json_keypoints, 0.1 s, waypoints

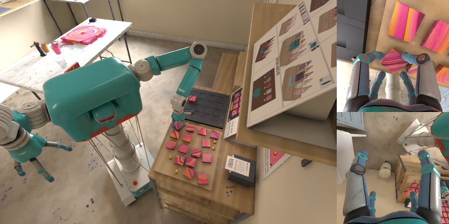R 342 -242 1268, 0 1 -100, 0 100 1, 126, tips 0 -73 123, 72 0 123, 0 72 123, -72 0 123. L 255 358 892, 0 0 -100, 99 16 0, 54, tips 0 34 123, 34 0 123, 0 -34 123, -34 0 123. Base. Camera 775 -26 1781, -55 33 -76, 56 83 -4
{"right": {"points": [342.7, -243.0, 1387.9, 342.1, -315.0, 1267.2, 342.2, -168.9, 1268.6], "thumb": [0.0, -72.6, 123.2], "index": [72.4, 0.0, 123.3], "middle": [0.0, 72.4, 123.3], "ring": [-72.4, 0.0, 123.3]}, "left": {"points": [255.5, 357.5, 1012.1, 291.7, 364.1, 892.0, 218.4, 352.0, 892.3], "thumb": [0.0, 33.9, 123.4], "index": [34.0, 0.0, 122.9], "middle": [0.0, -33.8, 123.2], "ring": [-34.2, 0.0, 122.8]}, "base": [0.0, 0.0, 0.000]}

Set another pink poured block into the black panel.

{"right": {"points": [341.8, -241.4, 1387.3, 341.8, -314.5, 1267.2, 341.8, -168.4, 1267.3]}, "left": {"points": [257.5, 356.9, 1007.1, 293.1, 363.5, 887.0, 221.0, 351.6, 887.2], "index": [34.2, 0.0, 122.9], "middle": [0.0, -33.4, 123.1], "ring": [-34.3, 0.0, 122.7]}, "base": [-0.2, 0.0, 0.001]}
